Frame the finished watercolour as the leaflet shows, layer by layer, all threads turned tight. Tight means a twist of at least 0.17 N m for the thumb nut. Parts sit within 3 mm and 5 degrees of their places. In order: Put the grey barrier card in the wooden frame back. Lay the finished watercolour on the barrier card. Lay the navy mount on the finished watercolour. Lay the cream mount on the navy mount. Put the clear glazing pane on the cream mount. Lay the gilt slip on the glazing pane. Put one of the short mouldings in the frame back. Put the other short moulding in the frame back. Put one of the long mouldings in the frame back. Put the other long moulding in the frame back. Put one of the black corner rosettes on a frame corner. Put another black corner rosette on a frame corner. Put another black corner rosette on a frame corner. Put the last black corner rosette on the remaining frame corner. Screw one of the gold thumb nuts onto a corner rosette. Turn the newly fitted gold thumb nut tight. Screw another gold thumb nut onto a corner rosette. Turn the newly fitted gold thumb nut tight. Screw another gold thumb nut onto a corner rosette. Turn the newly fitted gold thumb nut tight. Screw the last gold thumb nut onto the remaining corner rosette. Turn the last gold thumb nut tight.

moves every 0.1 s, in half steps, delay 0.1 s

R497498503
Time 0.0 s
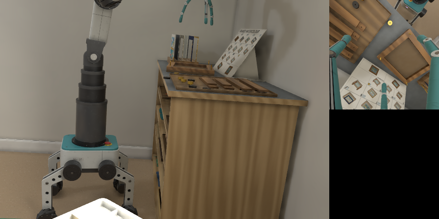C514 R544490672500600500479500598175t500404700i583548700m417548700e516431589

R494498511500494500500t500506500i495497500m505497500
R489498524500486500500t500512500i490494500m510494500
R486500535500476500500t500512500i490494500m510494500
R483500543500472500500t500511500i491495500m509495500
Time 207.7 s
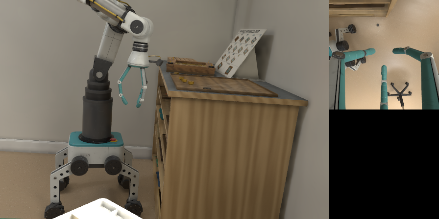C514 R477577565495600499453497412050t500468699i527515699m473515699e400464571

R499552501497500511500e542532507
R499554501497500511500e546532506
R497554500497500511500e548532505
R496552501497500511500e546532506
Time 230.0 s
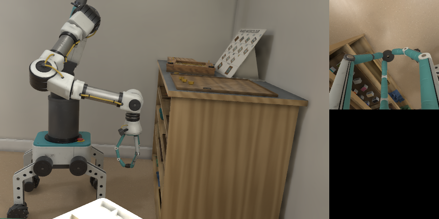C514 R476648580502600501447501585022t500490699i524515700m487508699e390553558

R497444500e503452494
R497442500e504450493
R496446501e504450493
R497446500e504450493
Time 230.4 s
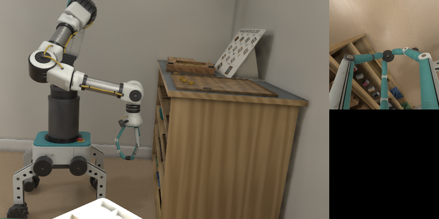C514 R476638580502600501447501585022t500490699i524515700m487508699e390545557

R496448501e506452495
R497448500499500501500e506450495
R496448501e507448493
R497452500e507446493
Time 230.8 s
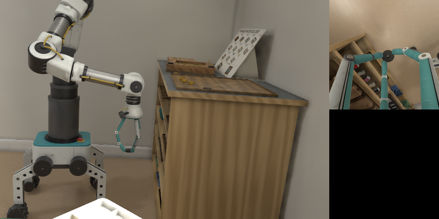C514 R475630580502600500447501585022t500490699i524515700m487508699e390536556

R496458501e507448496
R496470501501500501500e509458495
R496482501e507470493
hold
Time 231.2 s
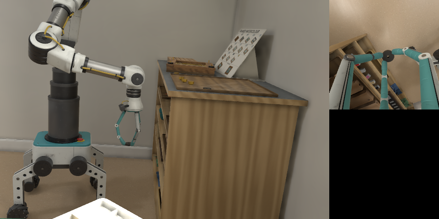C514 R475623580501600500447501585022t500490699i524515700m487508699e391527555

hold
hold
R499480501
R499462501t501506498i477489492m518497494
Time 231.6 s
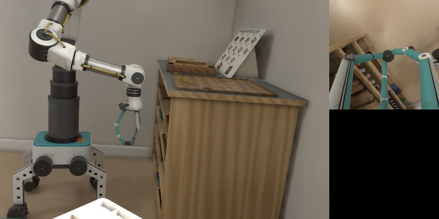C514 R475623580500600501447500585022t500490699i524515700m487508699e392525554

R499434501
R499410501
R499390501
R499378501
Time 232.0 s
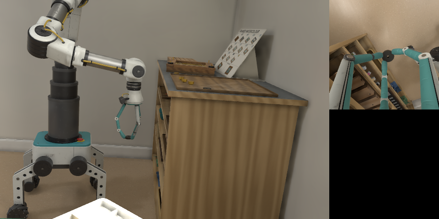C514 R475614580501600500447500585022t500490699i524514699m487508699e391521552

R499370501
R499368501
R499368501
R499370501
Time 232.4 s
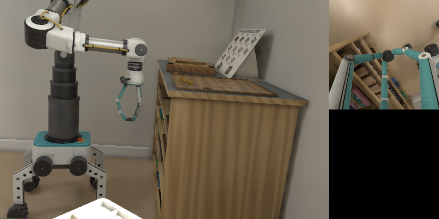C514 R475593580501600501447500585022t500490699i524514699m487508699e391513547

R499370501
R497368503
R497368503e523448478
R500368503e528428471
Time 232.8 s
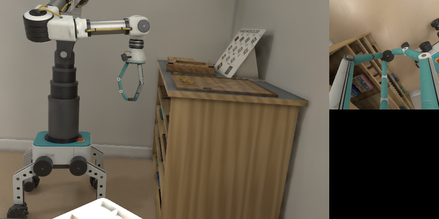C514 R475572580501600501447500585022t500490699i524514699m487508699e392508545

R508372509e542418472
R516376515e550430478
R526392522
R532412525
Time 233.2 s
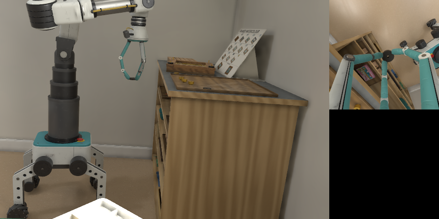C514 R476550581501600500447500585022t500490699i524514699m487508699e398496540

R527438524499500501500
R519460518
R508478509
hold
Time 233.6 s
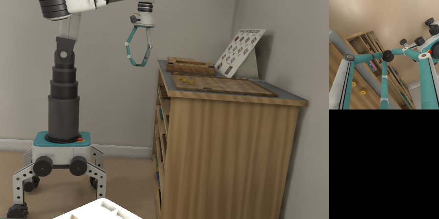C514 R481538584500600500447500585022t500490699i524514699m487508699e408488539

R499496501
hold
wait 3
R496498504
hold
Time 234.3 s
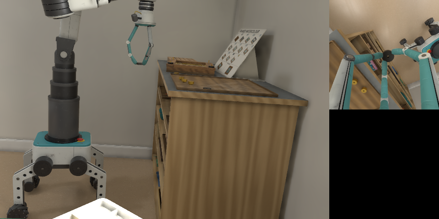C514 R481537585500600500447500585022t500490699i524514699m487508699e409488539

Rt501507498i477491493m518496494
hold
hold
hold
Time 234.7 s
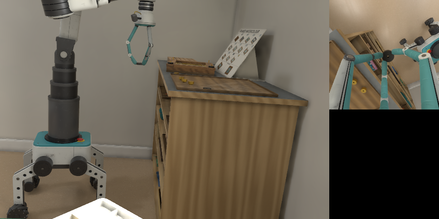C514 R481538585500600500447500585022t500490699i524514700m487508699e409488539

hold
R498498504
R498502507
R500504511e501510501
R499506514e503514503
R501508518e506516503
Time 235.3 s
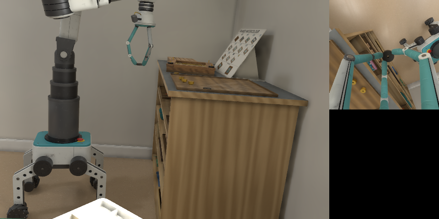C514 R481538586500600500447500585022t500490699i524514700m487508699e409488539

R501510521e506516503
R500512527e508518503
R503512530e517514506
R503514535e518512505
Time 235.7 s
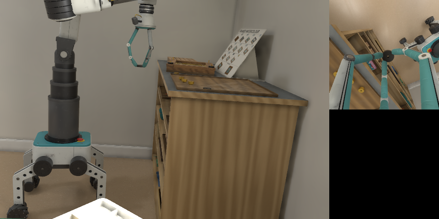C514 R482540589500600500447500585022t500490699i524514700m487508699e411490539

R506514538501498499500e518510505
R506514541501496499500e522508506
R507512543e529502508
R507510546500496500500e530502505
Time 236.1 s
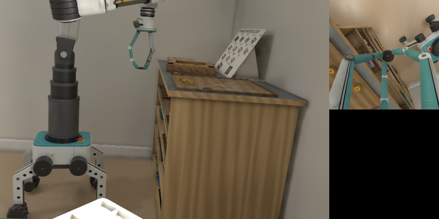C514 R483543595500600500446500584022t500490699i524514700m487508699e415490540

R507510546500496500500e530498505
R507506543e531496507
R506506538501496499500e525496507
R507504537501496499500e525500507
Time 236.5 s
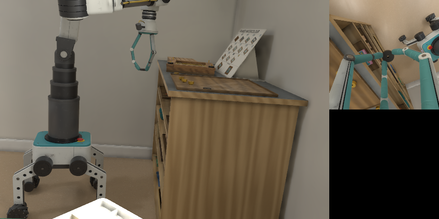C514 R484545602500600500444500583022t500490699i524514700m487508699e421488541

R506502533501496499500e522510509
R506502533501496499500e524524514
R507500534500496500500e528532515
R507502540501494501500e533544521
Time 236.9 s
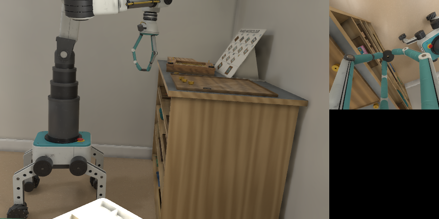C514 R485546607501600500442500582022t500490699i524514700m487508699e426487542

R510500546500494500500
R509502557500492500500
R512500568500488500500
R514498583500486500500
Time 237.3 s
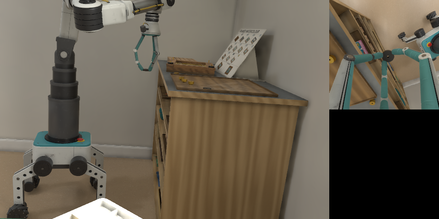C514 R487547615500600500439500579022t500490699i524514700m487508699e433496547

R516492594500482500500
R515488598500482500500e582542571
R513484600500480500500e581514564
R512482598499480499500e580492557
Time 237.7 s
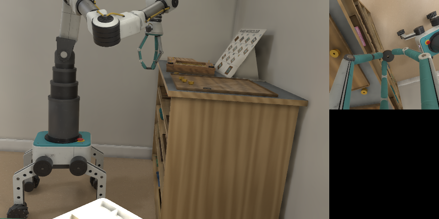C514 R490546630500600500432500573022t500490699i524514700m487508699e447508559

R509478601501476499500e580482559
R509474606501474499500e583478565
R506468612501472499500e584472572
R501462619500468500500e586466584
